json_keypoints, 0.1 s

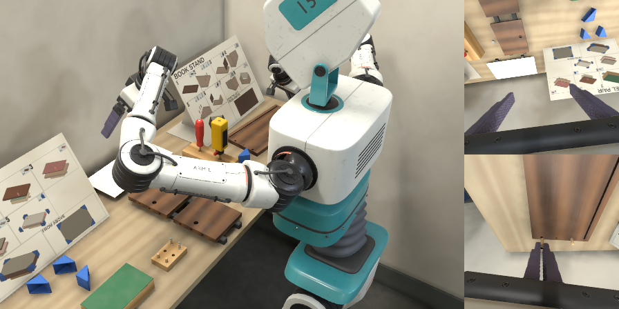R 420 -594 876, -13 -48 -87, 96 -26 0, 6. L 543 200 1182, 57 0 -82, 0 100 0, 128. Base. Camera -360 1035 1947, 45 -67 -59, -83 -56 0
{"right": {"points": [435.6, -536.9, 979.9, 407.5, -591.0, 875.8, 432.8, -597.9, 875.8]}, "left": {"points": [474.6, 200.0, 1280.4, 542.8, 274.3, 1181.9, 543.4, 126.3, 1181.8]}, "base": [0.0, 0.0, 0.000]}

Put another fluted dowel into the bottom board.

{"right": {"points": [432.7, -545.1, 974.0, 407.3, -599.9, 869.8, 426.9, -605.2, 869.8]}, "left": {"points": [474.5, 200.0, 1280.5, 542.8, 274.3, 1182.0, 543.3, 126.3, 1181.9]}}
